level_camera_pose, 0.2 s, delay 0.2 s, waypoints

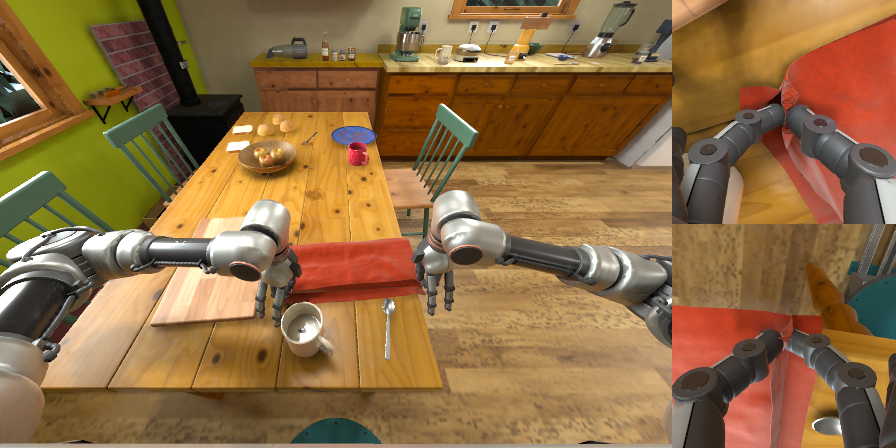R 231 531 324, 0 100 0, 25 0 -97, 0, tips 0 -10 145, 23 83 144, 0 5 148, -23 83 144. L -125 527 290, 1 100 0, 41 0 91, 0, tips 0 11 146, 23 -77 145, 0 -6 148, -23 -78 145. Base. Head 0 45. Camera 1315, 0 71 71, 100 0 0
R558633331500600500525500403000t500500500i500500500m500500500r500500500 L469632323501600500541500591000t500500500i500500500m500500500r500500500 B500500500 E500500

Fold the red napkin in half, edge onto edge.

R559633328501600500524500403027t500486500i500519486m500517498r500519486 L469631323501600500541500591035t500517499i500478487m500480498r500476485 E498501
